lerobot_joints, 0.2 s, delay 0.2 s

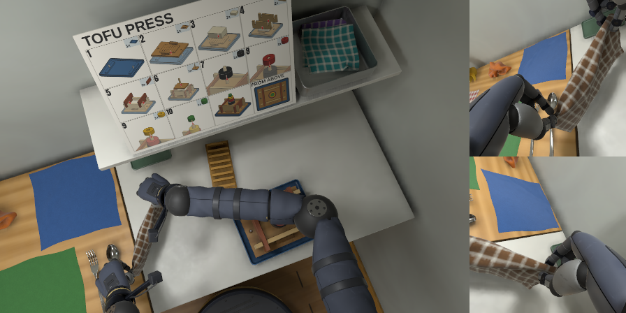R joints 72 14 -90 76 55 -49 33, 607 52 147, 0 0 -100, 78 62 0, 0, tips 16 39 123, 16 54 125, 7 44 66, -10 42 59, -21 41 53. L joints 33 47 -59 128 16 -92 86, 451 187 144, 3 -8 -100, -93 -36 0, 0, tips 15 -39 123, 16 -54 124, 7 -44 66, -10 -42 58, -21 -41 53. Torso joints 796. Base. Camera 350 -78 1180, 27 -12 -96, -38 -92 1
{"right_j1.pos": 71.9, "right_j2.pos": 14.3, "right_j3.pos": -90.2, "right_j4.pos": 75.9, "right_j5.pos": 54.9, "right_j6.pos": -48.5, "right_j7.pos": 32.7, "right_grip.pos": 0, "right_thumb_x.pos": 15.5, "right_thumb_y.pos": 39.1, "right_thumb_z.pos": 123.4, "right_index_x.pos": 16.4, "right_index_y.pos": 54.1, "right_index_z.pos": 124.5, "right_middle_x.pos": 6.7, "right_middle_y.pos": 44.1, "right_middle_z.pos": 65.8, "right_ring_x.pos": -9.6, "right_ring_y.pos": 41.8, "right_ring_z.pos": 58.9, "right_little_x.pos": -21.3, "right_little_y.pos": 41.0, "right_little_z.pos": 53.0, "left_j1.pos": 32.9, "left_j2.pos": 47.3, "left_j3.pos": -59.1, "left_j4.pos": 127.7, "left_j5.pos": 15.5, "left_j6.pos": -92.0, "left_j7.pos": 86.1, "left_grip.pos": 0, "left_thumb_x.pos": 15.3, "left_thumb_y.pos": -39.3, "left_thumb_z.pos": 123.4, "left_index_x.pos": 16.4, "left_index_y.pos": -54.4, "left_index_z.pos": 124.4, "left_middle_x.pos": 6.5, "left_middle_y.pos": -44.2, "left_middle_z.pos": 65.8, "left_ring_x.pos": -9.8, "left_ring_y.pos": -42.2, "left_ring_z.pos": 58.4, "left_little_x.pos": -21.4, "left_little_y.pos": -40.9, "left_little_z.pos": 53.0, "t1.pos": 795.7, "forward.pos": 0.0, "left.pos": 0.0, "turn_left.pos": 0.0}

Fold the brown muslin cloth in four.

{"right_j1.pos": 69.4, "right_j2.pos": 14.5, "right_j3.pos": -90.8, "right_j4.pos": 74.6, "right_j5.pos": 52.1, "right_j6.pos": -46.5, "right_j7.pos": 33.4, "right_grip.pos": 0, "right_thumb_x.pos": 15.5, "right_thumb_y.pos": 42.0, "right_thumb_z.pos": 122.5, "right_index_x.pos": 16.4, "right_index_y.pos": 51.2, "right_index_z.pos": 123.5, "right_middle_x.pos": 6.7, "right_middle_y.pos": 44.1, "right_middle_z.pos": 65.6, "right_ring_x.pos": -9.8, "right_ring_y.pos": 41.3, "right_ring_z.pos": 58.7, "right_little_x.pos": -21.0, "right_little_y.pos": 41.1, "right_little_z.pos": 52.9, "left_j1.pos": 30.9, "left_j2.pos": 43.6, "left_j3.pos": -61.6, "left_j4.pos": 125.3, "left_j5.pos": 10.2, "left_j6.pos": -93.5, "left_j7.pos": 88.5, "left_grip.pos": 0, "left_thumb_x.pos": 15.6, "left_thumb_y.pos": -42.2, "left_thumb_z.pos": 122.5, "left_index_x.pos": 17.3, "left_index_y.pos": -51.6, "left_index_z.pos": 123.5, "left_middle_x.pos": 6.5, "left_middle_y.pos": -44.1, "left_middle_z.pos": 65.8, "left_ring_x.pos": -10.0, "left_ring_y.pos": -42.3, "left_ring_z.pos": 57.7, "left_little_x.pos": -21.1, "left_little_y.pos": -40.9, "left_little_z.pos": 53.1, "t1.pos": 795.7, "forward.pos": 0.0, "left.pos": 0.0, "turn_left.pos": 0.0}
